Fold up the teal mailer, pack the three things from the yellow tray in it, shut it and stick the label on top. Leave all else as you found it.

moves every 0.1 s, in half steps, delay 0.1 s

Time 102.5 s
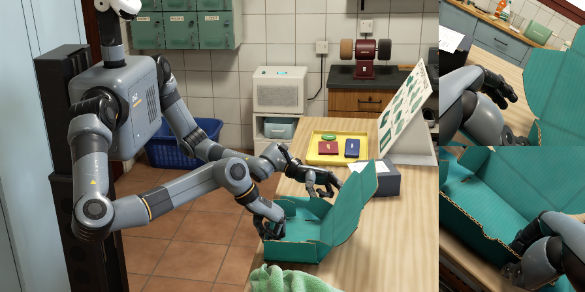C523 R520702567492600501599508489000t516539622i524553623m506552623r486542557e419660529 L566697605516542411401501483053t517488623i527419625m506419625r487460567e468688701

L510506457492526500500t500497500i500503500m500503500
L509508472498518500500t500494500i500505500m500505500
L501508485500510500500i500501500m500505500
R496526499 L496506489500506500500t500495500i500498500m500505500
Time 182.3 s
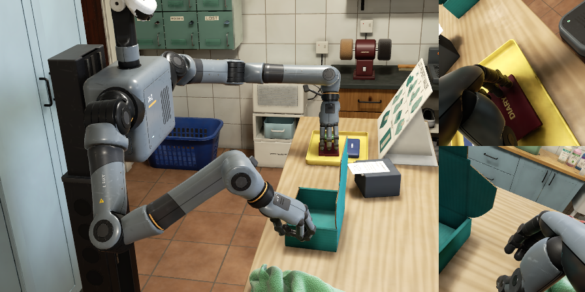C523 R533680540509595530596500472032t517522623i526571625m506571624r487540567e426677540 L586701726505597524515475596096t517518619i530389621m506392623r482388618e505638740

Lm500489498
hold
hold
hold
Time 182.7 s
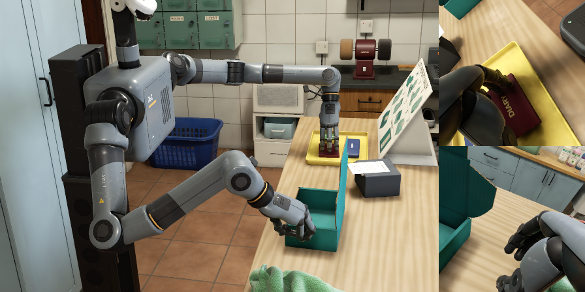C523 R533680539509595530596500471032t517522623i526571625m506571624r487540567e426677540 L586701725505597524515476596096t517518619i530389621m506383621r482388618e504638741

L502492498500500502500m500499500
L501486494496500503500t500503498i500497498m500499498r500497499
L501492485488500502500t500505497i501495497r499495497
L500504478476500505500m500501498
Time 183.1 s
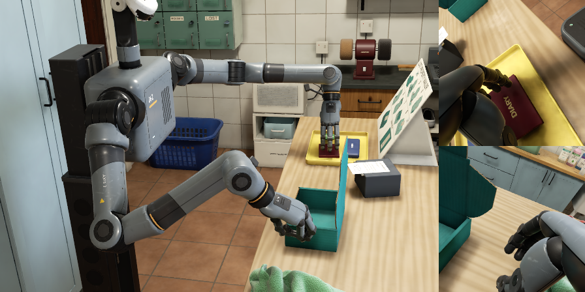C523 R534681539509595530596500471032t517522623i526571625m506571624r487540567e426677540 L586700724504598521516479596096t517519618i530388620m506381620r481387617e505638740

L502512471469502508500
L504516471469502508500
L502512481480500504500m500501500
L501504494
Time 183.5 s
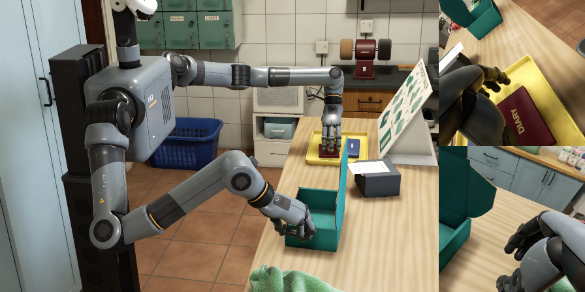C523 R534680539509595530596500471032t517522623i526571625m506571624r487540567e426676540 L586702717499600499517501599096t517522617i530384618m506382618r481383615e509640734

hold
hold
hold
hold
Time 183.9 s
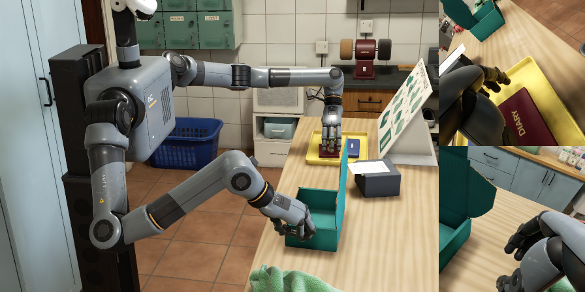C523 R533680539509595530596500471032t517522623i526571625m506571624r487540567e426676540 L586702717499600499517502599096t517522617i530384618m506383618r481383615e509641734

L500512500
L500520500498498500500
L500524498498498498500
L500522500498498498500
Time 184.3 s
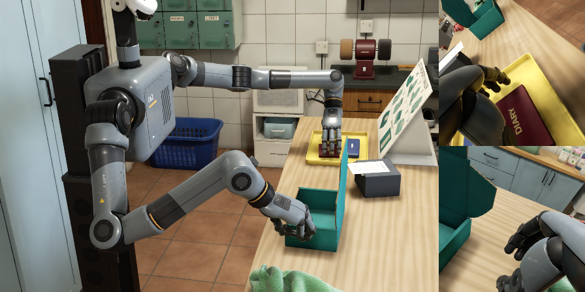C523 R533680539509595530596500471032t517522623i526571625m506571624r487540567e426677540 L586705717499600498516503599096t517522617i530384618m506383618r481383615e509641733

L500514500
hold
hold
Lt500497502i500503502m500502502r500502502
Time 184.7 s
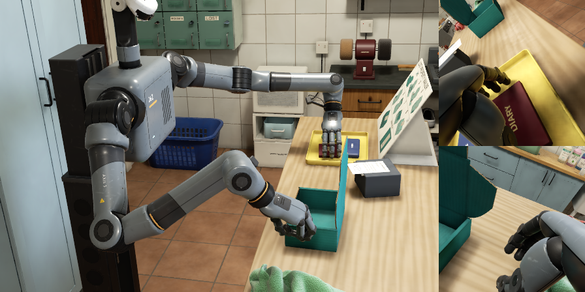C523 R533680540509595530596500472032t517522623i526571625m506571624r487540567e426676540 L586708717499600497515503599096t517522617i530384618m506383618r481383615e509643732

Lt500492505i499509505m500508505r501508505
Lt500489506i499512507m500512506r501512506
Lt500493503i499512505m500513504r501513504
Lt500493503i500499500m500511502r501511502
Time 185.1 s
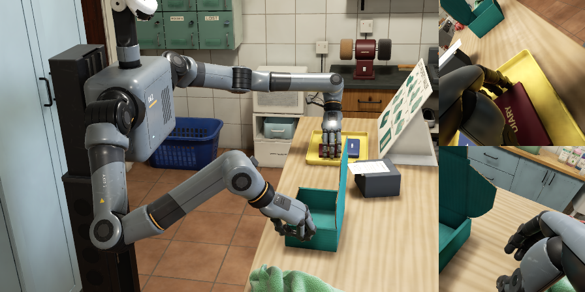C523 R533680539509595530596500471032t517522623i526571625m506571624r487540567e426676540 L587707717499600497515503599096t517515621i529393623m506392624r482392620e509643732

Lt500498501m500504500r500501501
Lt500494502i500499499m500501500r500501500
Lt500486504i500506502m500503501r500503501
Lt500479505i499510503m500506501r500503501
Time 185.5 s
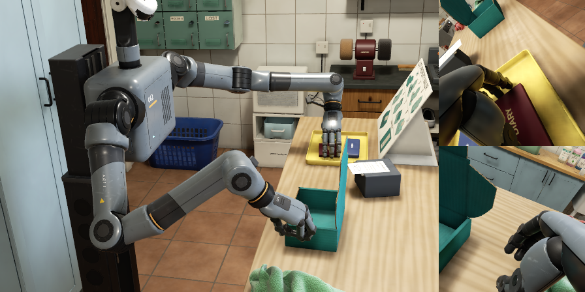C523 R533680539509595530596500471032t517522623i526571625m506571624r487540567e426676540 L586707717499600497515503599096t517516621i529393623m506395624r482395621e509643732

Lt500477505i499509503m500508501r500504501
Lt500479505
hold
Li500509502
Lr500505501
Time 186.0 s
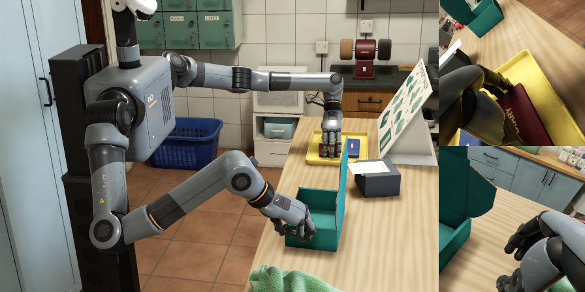C523 R533680539509595530596500472032t517522623i526571625m506571624r487540567e426676540 L587707717499600498515502599096t517513621i529395623m506395624r482395621e509642732

hold
L500500498
L500480498
L497456495
L495438485t500484504m500508501r500505501
L492430469t500492502m500501501
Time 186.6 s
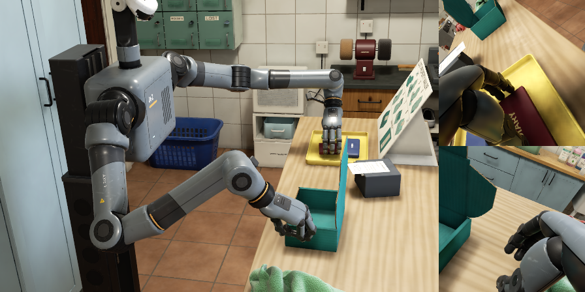C523 R534681539509595530596500471032t517522623i526571625m506571624r487540567e426677540 L586703716499600498515503599081t517499625i528401625m506401625r483399621e508641735

L489430457t500493501i500505502m500504500e485476527
L491444463t500514497i500498499m500498499r500500499
L494472481t500511498i500501500m500499499
Lt500515497i500496498m500496499
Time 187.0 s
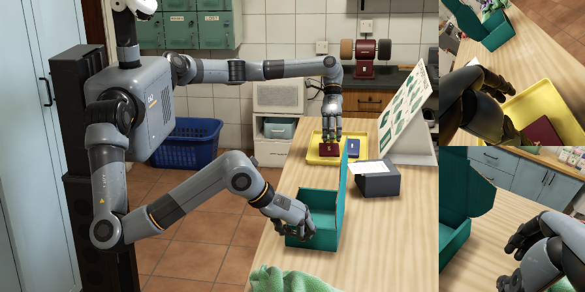C523 R533680539509595530596500471032t517522623i526571625m506571624r487540567e426677540 L584688709499600498515502599070t517491627i528405626m506405625r483401622e505637740

Lm500498500
L500500502500500500500i500496499m500498500
L502506512t500507498i500495500m500493500r500494500
L508518529t500512496i501488497m500488498r499489498
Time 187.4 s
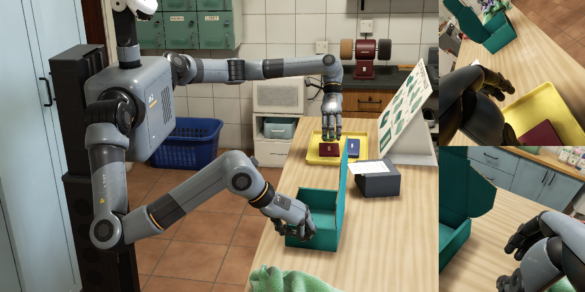C523 R534680540509595530596500471032t517522623i526571625m506571624r487540567e426677540 L584688708499600497515503599088t517506624i528401625m506401625r483400621e505637740

L510526539t500515494i501486494m500485495r499486495
L513528542i501490494
L509530535
L507532523502498500500r500498499
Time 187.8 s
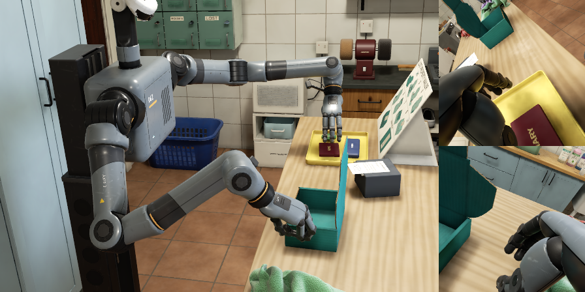C523 R533680540509595530596500471032t517522623i526571625m506571624r487540567e426677540 L586693716499600497515503599096t517520619i530388621m506386621r481387617e507638737

L502538512i500498499
L501540506
L500528502
L500510500
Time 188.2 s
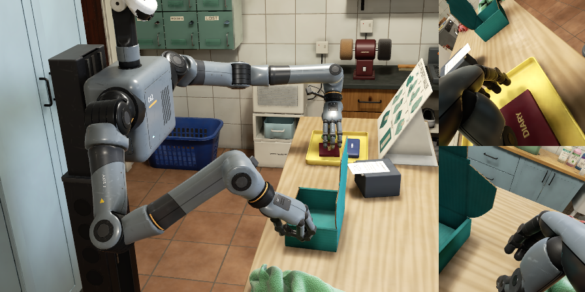C523 R533680539509595530596500471032t517522623i526571625m506571624r487540567e426677540 L587701719499600498515503599096t517522617i530385618m506384620r481385616e509640734

hold
hold
L500500500
hold
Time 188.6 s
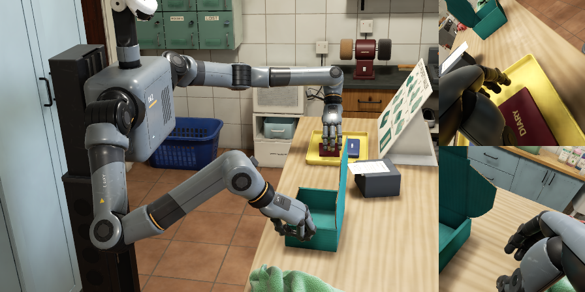C523 R533680539509595530596500471032t517522623i526571625m506571624r487540567e426677540 L587702719499600498514502599096t517522617i530385619m506384620r481385616e509640734

L500504500
L500512500
L500520498
L500522498
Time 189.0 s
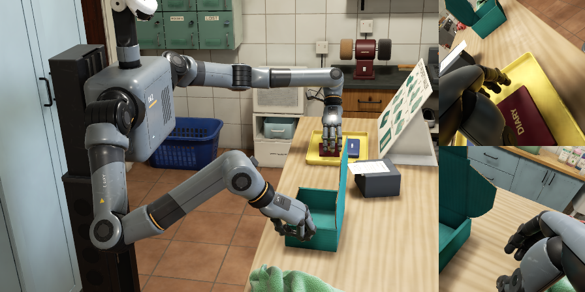C523 R533680540509595530596500471032t517522623i526571625m506571624r487540567e426677540 L587704719499600498514502599096t517522617i530385619m506384620r481385616e509641733

L500518500
L500510500
hold
hold
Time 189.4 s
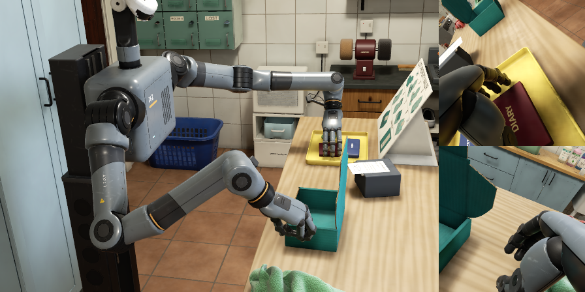C523 R533680539509595530596500471032t517522623i526571625m506571624r487540567e426677540 L587707719499600498514502599096t517522617i530385619m506384620r481385616e510642731

Lt500498500i499505503m500504502r500503502
Lt500493504i499511506m500510505r501508505
Lt500490505i499513506m500512505r501511505
Lt500488505i499512504m500511503r501511503
Lt500499500i499506502m500504501r501509501
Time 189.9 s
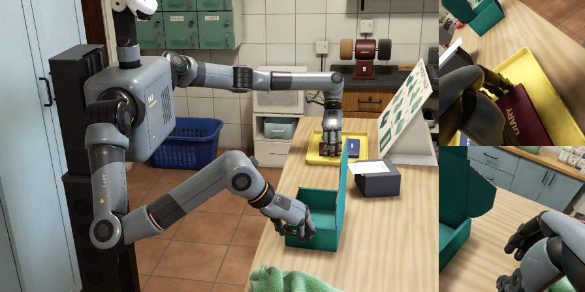C523 R533680539509595530596500471032t517522623i526571625m506571624r487540567e426677540 L587707719499600498514502599096t517515621i529395624m506394624r482394621e510642731

Lt500498499i500506501m500503500
Lt500492501i500507502m500503500r500502500
Lt500487503i500507502m500504501
Lt500487504i500507502m500504501r500502501
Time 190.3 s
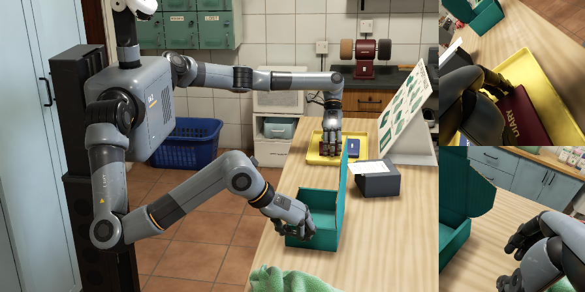C523 R533680539509595530596500471032t517522623i526571625m506571624r487540567e426677540 L587707719499600498514502599096t517515620i529398625m506397624r482398620e510642731

Lt500488503i500509501
Li500509502m500505500
Lt500489503r500501500
hold
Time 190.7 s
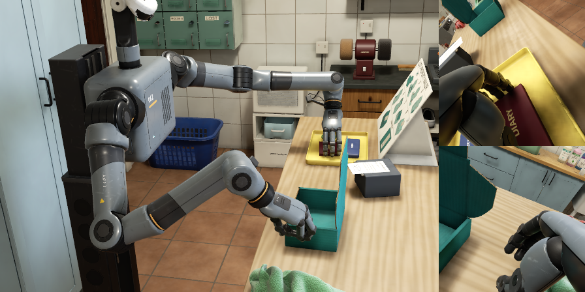C523 R533680539509595530596500471032t517522623i526571625m506571624r487540567e426677540 L587707719499600498514502599096t517514621i529397624m506397625r482397621e510642731

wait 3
L500498500
hold
hold
L500492498
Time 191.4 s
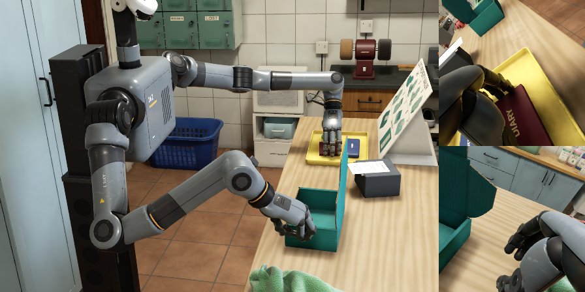C523 R533680540509595530596500471032t517522623i526571625m506571624r487540567e426677540 L587707719499600498514502599096t517515621i529398625m506397625r482397621e510642731

L500484498r500503501
L500476500
L500470500
L499462494
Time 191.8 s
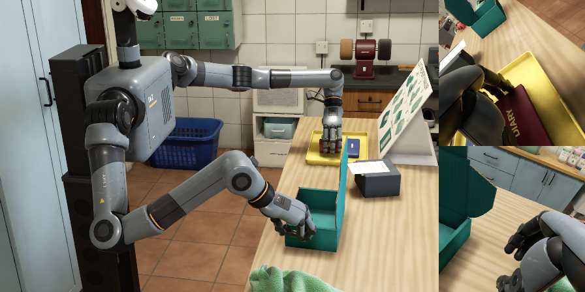C523 R533680539509595530596500471032t517522623i526571625m506571624r487540567e426677540 L587703719499600498515502599096t517515621i529398625m506397625r482397621e509641733

L495454487
L493446475t499489502i500508501r500502500e485480527
L491442463
L487444456
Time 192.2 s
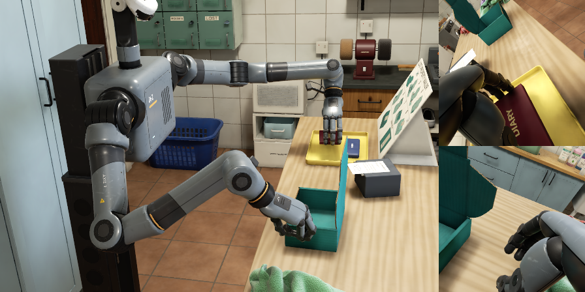C523 R533680540509595530596500472032t517522623i526571625m506571624r487540567e426677540 L586693714500600498514502599096t517514621i529397624m506397624r482397621e507638737

L484452450498500500500i500509503m500506501r500503501
L480466439
L473478426498502500500i500510503m500507501r500504501
L469484418500504500500
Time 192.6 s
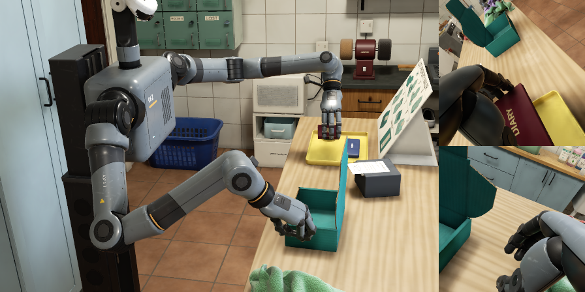C523 R533680540509595530596500472032t517522623i526571625m506571624r487540567e426677540 L582684702499600498515502599096t517513621i529396624m506396625r482396621e504636742

L469486414500504500500
L469488416498504500500
L467490419498504500500e502502498
L467488417e505500495
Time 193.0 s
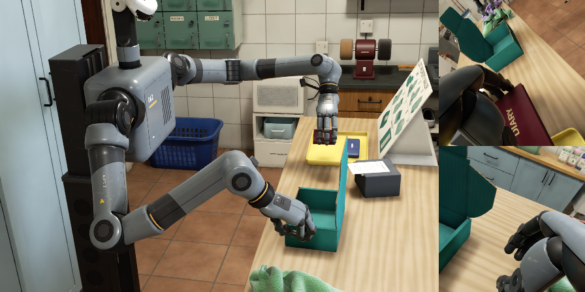C523 R533680539509595530596500471032t517522623i526571625m506571624r487540567e426677540 L575681684499600498518502598096t517513621i529396624m506396625r482397621e503638743

L467486417500504500500e508502490
L467488417
L469488414498504500500
L471492416498504500500i500510502r500503501
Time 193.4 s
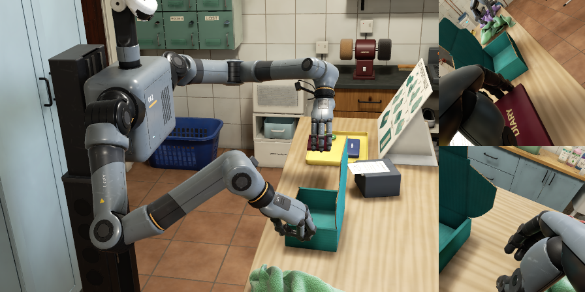C523 R533680539509595530596500471032t517522623i526571625m506571624r487540567e426677540 L568678665499600498520502598096t517513621i529397624m506396625r482397621e504638740

L475494415i500509502r500503501
L479498414498504500500
L480502412498504500500t499490502i500509502r499502501
L482502412500504500500i500509502r499502501
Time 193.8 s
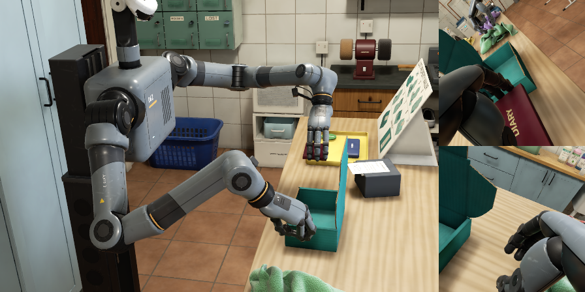C523 R533680540509595530596500471032t517522623i526571625m506571624r487540567e426677540 L563678647499600498523503597096t517514621i529397624m506397625r482397621e509641733

L484502411500504498500i500509502r499502500
L484502411500504498500i500509502r499501500e524504448
L482504412498504500500i501509502r499501500e524504444
L482502412498504500500i501508502r499502501e521506441
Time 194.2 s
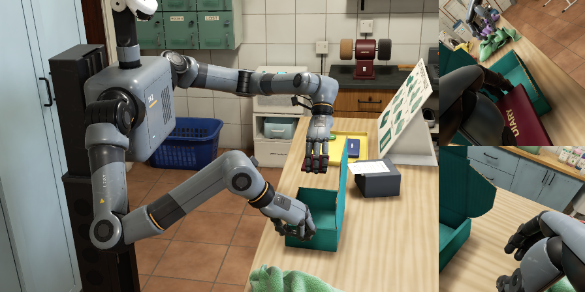C523 R533680539509595530596500471032t517522623i526571625m506571624r487540567e426677540 L559678627499600498526502597096t516514621i529397624m506397625r482397621e515643722

L483504414i501508502r499503501e518504439
L484504418500502498500t500490502i501509502r499502501e517500442
L483506424i501509502r499502500
L484510432i501509502r499501500
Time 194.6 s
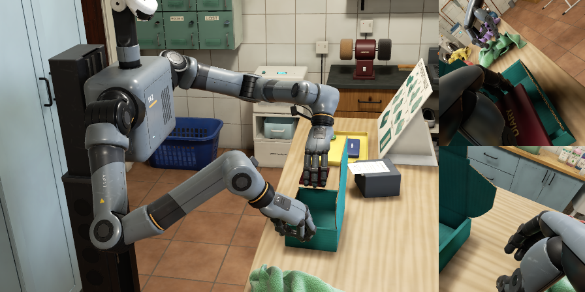C523 R533681539509595530596500471032t517522623i526571625m506571624r487540567e426677540 L555680608499600498528502596096t516514621i529397624m506397625r482397621e519643708

L485512438i501509502r499501500
L486512440i501509502r499502501
L485512444498502500500t501490502i501509502r499502501
L491506465i501509502r499502501
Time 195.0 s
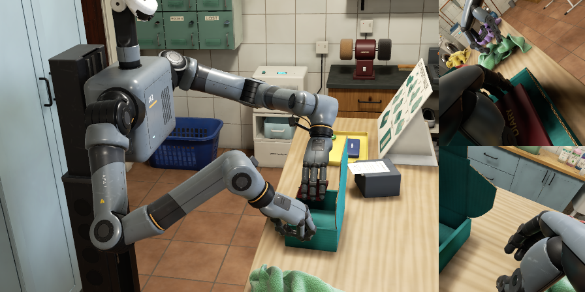C523 R533680539509595530596500471032t517522623i526571625m506571624r487540567e426677540 L552682594499600498528502596096t516514621i529397624m506397625r482396621e521644697

Li501509502r499501500
Lt500490502i501509502r499501500
Li501509502r499501500
Lt499490502i501509502r499501500
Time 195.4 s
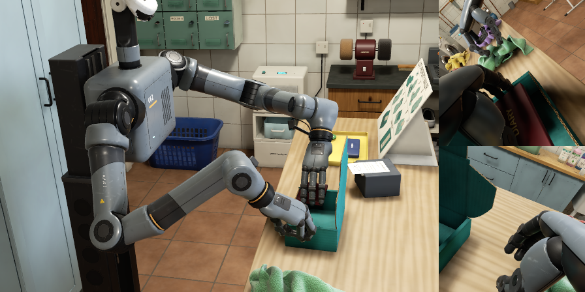C523 R533680539509595530596500471032t517522623i526571625m506571624r487540567e426677540 L551683592499600497529503596096t517514621i529397624m506397625r482397621e521645693

Li501509502r499502500
L504514497i501509502r499502500
L510540498i501509502r499502501
L512560498i501509502r499502501
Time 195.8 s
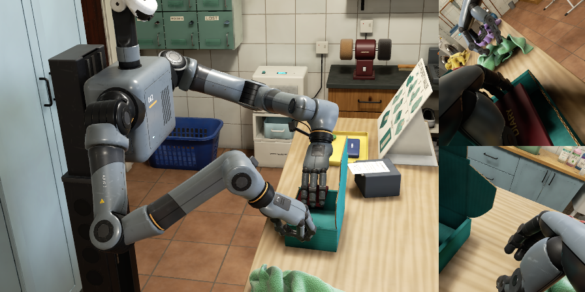C523 R533680539509595530596500471032t517522623i526571625m506571624r487540567e426677540 L552685591499600497529503596096t517514621i529397624m506397625r482397621e520645693

L510566498i501509502r499502501
L504564499i501509502r499501500
L500560500i501509502r499501500
L500550500i501509502r499501500
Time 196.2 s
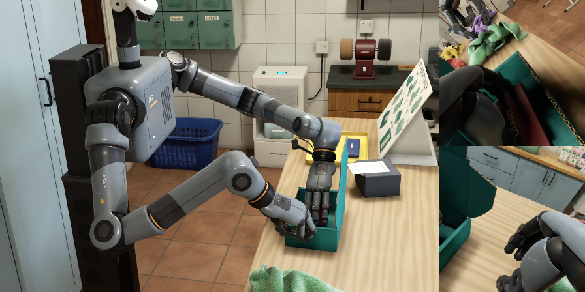C523 R534681539509595530596500471032t517522623i526571625m506571624r487540567e426677540 L554699591499600497529503596096t517514621i529397624m506397625r482397621e518650691

L500538500i501509502r499502500
L498524500i501509502r499502500
L500510500i501509502r499502500
Li501509502r499502501
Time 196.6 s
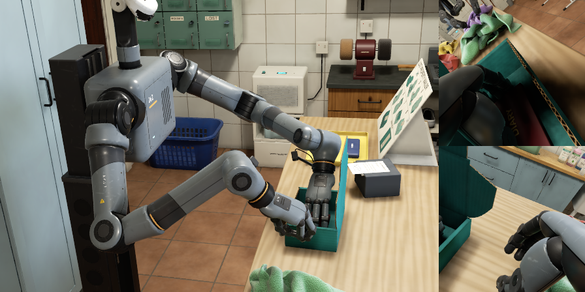C523 R534681539509595530596500471032t517522623i526571625m506571624r487540567e426677540 L553707591499600497529503596096t517514621i529397624m506397625r482397621e517653689

Li501509502r499502501
Li501509502r499502501
Lt500495501i501504501m500503500r499501500
Lt499500500i500501500m500501500r500500499
Lt500501499i500499500m500499500r500499500
Lt500502499i500499500m500499500r500498500
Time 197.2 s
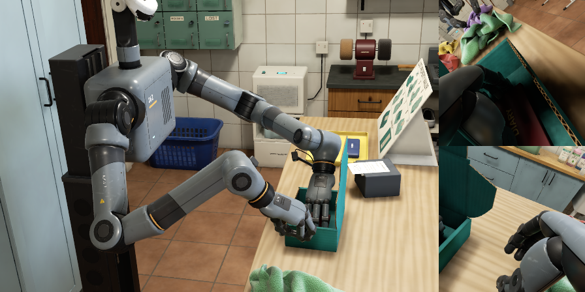C523 R533680539509595530596500471032t517522623i526571625m506571624r487540567e426677540 L554707591499600497529503596096t517514621i529396624m506396625r482396621e517653689

Lt500502499i500498500m500498500r500497500
Lt500503499i500498500m500497500r500497500
Lt500506497i501492496m500491496r499491496
Li501492496
